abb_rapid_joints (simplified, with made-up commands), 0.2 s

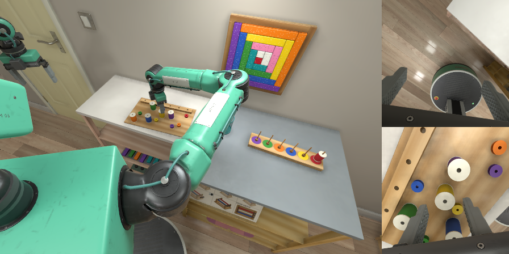R joints 96 43 -107 95 -87 76 -53, 623 -242 79, 0 0 -100, -97 -25 -1, 51. L joints 110 40 -97 87 -75 97 -133, 637 239 296, 0 0 -100, 0 -100 0, 110. Torso joints 636. Base. Camera -77 -271 753, 62 -13 -77, -17 -98 2
T_ROB_R: MoveAbsJ [96.2,43.2,-107.1,95.1,-86.8,76.4,-53.3], v10, fine, tool0;
T_ROB_R: g_MoveTo 51.3;
T_ROB_L: MoveAbsJ [110.5,40.4,-96.8,87.5,-74.8,97.2,-132.9], v10, fine, tool0;
T_ROB_L: g_MoveTo 110.0;
Set_torso [635.8];
Set_base [0.0,0.0,0.0];

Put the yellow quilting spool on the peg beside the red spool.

T_ROB_R: MoveAbsJ [94.9,42.8,-107.5,94.4,-87.7,75.2,-53.4], v30, fine, tool0;
